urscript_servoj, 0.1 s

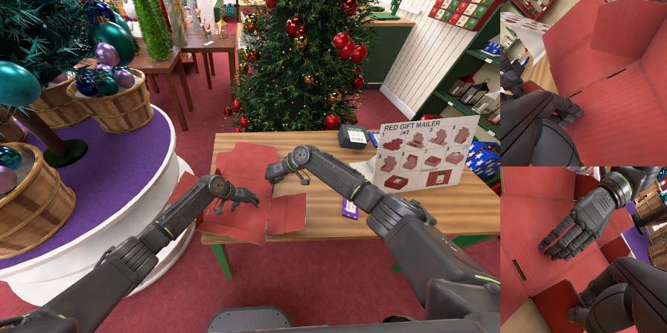R joints 49 28 -60 66 83 -57 -74, 582 -120 71, 22 -4 -98, 1 100 -3, 0, tips 16 33 104, 17 43 106, 3 40 103, -10 38 102, -23 40 92. L joints 32 13 -46 69 62 -60 -55, 501 0 14, 1 -4 -100, -16 99 -4, 81, tips 12 11 103, 18 -89 104, 3 -90 105, -11 -90 102, -23 -88 86. Torso joints 800. Base. Head -3 49. Camera 132 -4 687, 66 -3 -75, -5 -100 0
servoj([0.8542, 0.4944, -1.0385, 1.1504, 1.4530, -0.9891, -1.2910]) # right
rq_move(255) # right
set_thumb([0.016, 0.033, 0.104]) # right
set_index([0.017, 0.043, 0.106]) # right
set_middle([0.003, 0.040, 0.103]) # right
set_ring([-0.010, 0.038, 0.102]) # right
set_little([-0.023, 0.040, 0.092]) # right
servoj([0.5656, 0.2284, -0.8089, 1.2098, 1.0890, -1.0408, -0.9642]) # left
rq_move(0) # left
set_thumb([0.012, 0.011, 0.103]) # left
set_index([0.018, -0.089, 0.104]) # left
set_middle([0.003, -0.090, 0.105]) # left
set_ring([-0.011, -0.090, 0.102]) # left
set_little([-0.023, -0.088, 0.086]) # left
set_torso([0.800])
set_base([0.000, 0.000, 0.0000])
set_head([-0.0485, 0.8499])

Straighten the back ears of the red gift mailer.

servoj([0.8095, 0.5693, -1.0553, 1.3327, 1.3283, -0.8938, -1.1287]) # right
set_thumb([0.014, 0.048, 0.098]) # right
set_index([0.017, 0.032, 0.101]) # right
set_middle([0.004, 0.033, 0.098]) # right
set_little([-0.023, 0.041, 0.092]) # right
servoj([0.5641, 0.2261, -0.8111, 1.2027, 1.0879, -1.0387, -0.9674]) # left
set_thumb([0.013, 0.010, 0.103]) # left
set_middle([0.004, -0.090, 0.105]) # left
set_ring([-0.010, -0.090, 0.102]) # left
